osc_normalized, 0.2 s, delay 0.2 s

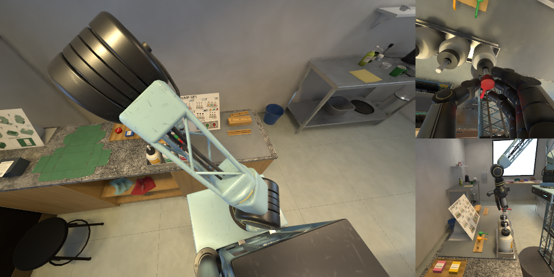R 524 226 237, -21 -11 -97, 11 -99 8, 26, tips 0 -20 176, 30 21 177, 0 30 179, -30 18 177. Base. Camera 10 185 940, 56 -15 -81, -26 -97 0

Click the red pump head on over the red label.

[-0.003, -0.001, -0.010, 0.000, 0.000, 0.000, 0.85, 0.000, 0.000, 0.000, 0.000, 0.000, 0.000, 0.000, 0.000, 0.000, 0.000, 0.000, 0.000, 0.000, 0.000, 0.000]
